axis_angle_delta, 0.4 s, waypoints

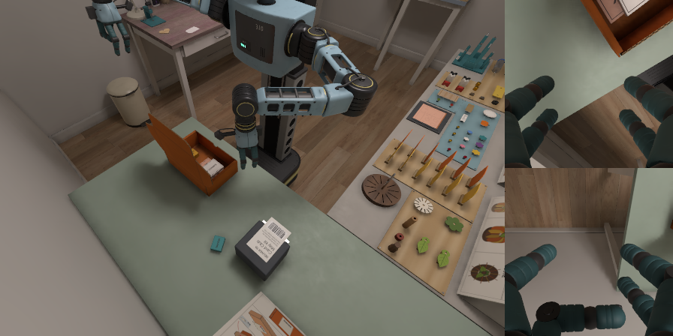R 523 -280 331, 14 0 -99, -1 100 0, 58, tips 19 -37 131, 19 37 131, -19 37 131, -19 20 93. L 461 284 141, 0 1 -100, -59 -81 -1, 63, tips 19 40 131, 19 -39 131, -19 -40 131, -19 40 131. Base. Camera 812 631 752, -43 -40 -81, -68 73 0

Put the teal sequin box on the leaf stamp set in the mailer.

right position: -0.1 -0.2 0.0; rotation: -0.71 -0.61 -0.35 0.4; gripper: 5.8; thumb: 0.0 0.0 0.0; index: 0.0 0.0 -0.1; middle: 0.0 0.0 0.0; ring: 0.0 0.0 0.0
left position: -0.1 -0.2 0.2; rotation: -0.54 -0.15 0.83 0.2; gripper: 6.3; thumb: 0.0 0.0 0.0; index: 0.0 0.0 0.0; middle: 0.0 0.0 0.0; ring: 0.0 0.0 0.0
base: 0.7 0.8 0.0
